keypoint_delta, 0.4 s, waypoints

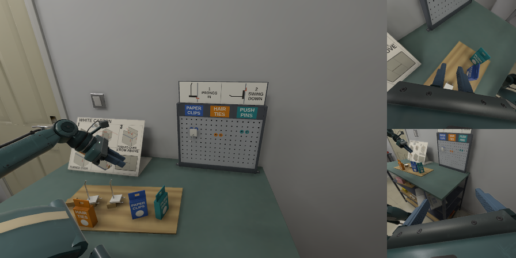R 454 279 -2, -37 28 88, 86 -26 45, 110. L -278 331 520, 61 72 32, 40 7 -91, 26. Base. Head 39 21. Camera 529, 0 36 93, 100 0 0

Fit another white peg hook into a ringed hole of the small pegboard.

R500500500 L429506499482516439506522446 B500500500
